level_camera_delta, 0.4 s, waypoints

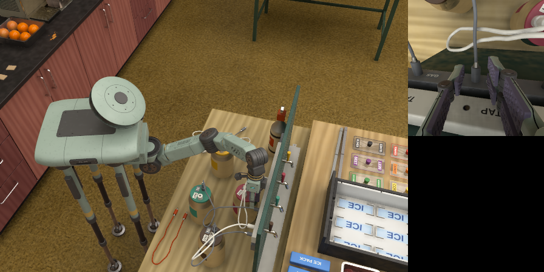R 153 1467 927, -2 98 -19, 31 19 93, 34. Base. Camera 1822, -3 75 67, 100 4 0

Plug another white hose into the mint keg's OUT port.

R485431517485499491500 B500500500
